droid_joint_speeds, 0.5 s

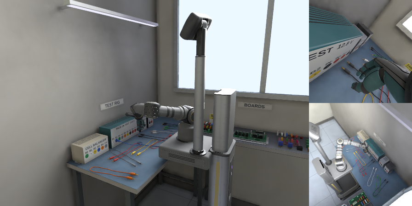R joints -66 75 -82 111 53 51 57, 480 -61 93, 10 5 -99, 7 -100 -4, 20, tips 12 23 105, 17 55 105, 3 55 105. Torso joints 576. Base. Camera -378 1134 625, 50 -84 -22, -86 -51 -2

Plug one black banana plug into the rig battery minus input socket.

[0.21, 0.01, 0.15, 0.02, 0.13, -0.23, -0.21, 0.76, 0.000, 0.000, 0.000, 0.000, 0.000, 0.000, 0.000, 0.000, 0.000, 0.000, 0.000, 0.000, 0.000]
